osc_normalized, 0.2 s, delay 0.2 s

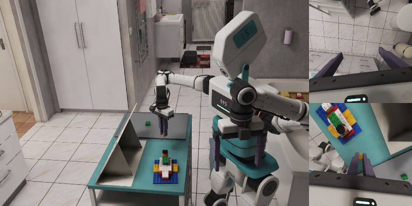R 360 -246 142, -1 0 -100, 30 -95 0, 14. L 420 420 400, 0 0 -100, -94 34 0, 128. Base. Camera 971 1015 1016, -37 -82 -44, -90 43 -6

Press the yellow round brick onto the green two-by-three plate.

[0.136, 0.250, 0.001, 0.000, 0.000, 0.000, 1.00, 0.000, 0.000, 0.000, 0.000, 0.000, 0.000, -1.00, 0.000, 0.000, 0.000]
